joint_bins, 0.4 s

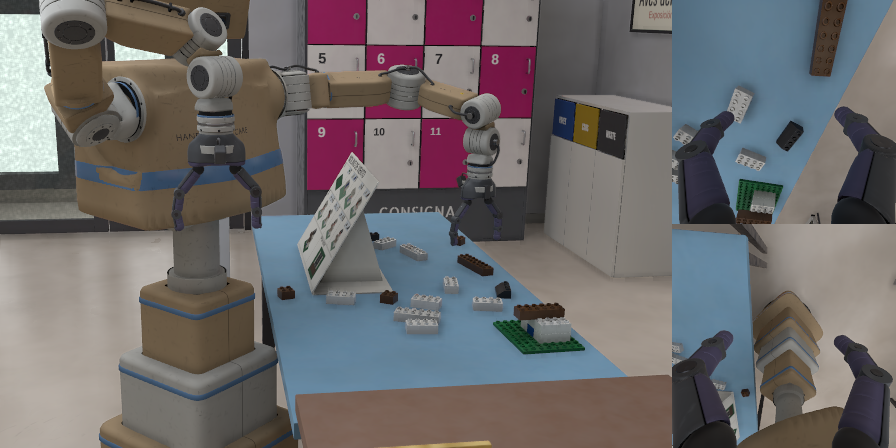R joints 139 35 -115 128 -70 32 -47, 308 -239 296, 0 0 -100, -69 -73 0, 110, tips 0 -63 146, 0 63 146. L joints 99 64 -114 67 -76 10 -23, 376 567 113, 0 0 -100, 45 89 0, 109, tips 0 63 146, 0 -63 146. Torso joints 482. Base. Camera 1250 -1188 629, -58 78 -24, 80 60 1

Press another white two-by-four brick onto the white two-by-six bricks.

127 128 127 127 128 128 126 222 128 128 128 128 128 128 128 127 128 127 128 128 128 220 128 128 128 128 128 128 128 57 171 160
